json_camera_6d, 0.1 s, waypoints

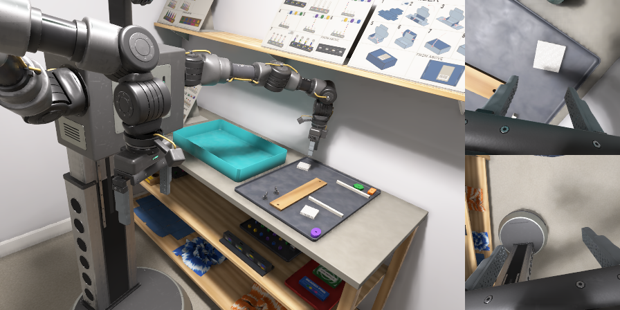R -171 93 652, -9 89 45, -45 36 -82, 110. L 375 -22 1531, -9 89 44, 48 -35 81, 69. Base. Camera 733, 9 -89 -44
{"right": {"position": [-0.171, 0.093, 0.652], "rotation": [0.891, 0.271, -0.365, -0.446, 0.364, -0.818], "gripper": 0.110}, "left": {"position": [0.375, -0.022, 1.531], "rotation": [-0.875, -0.287, 0.391, 0.476, -0.352, 0.806], "gripper": 0.069}, "base": [0.000, 0.000, 0.000]}

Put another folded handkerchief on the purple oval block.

{"right": {"position": [-0.174, 0.089, 0.655], "rotation": [0.888, 0.269, -0.372, -0.451, 0.359, -0.817], "gripper": 0.110}, "left": {"position": [0.372, -0.025, 1.534], "rotation": [-0.872, -0.284, 0.399, 0.482, -0.345, 0.806], "gripper": 0.069}, "base": [0.000, 0.000, 0.000]}
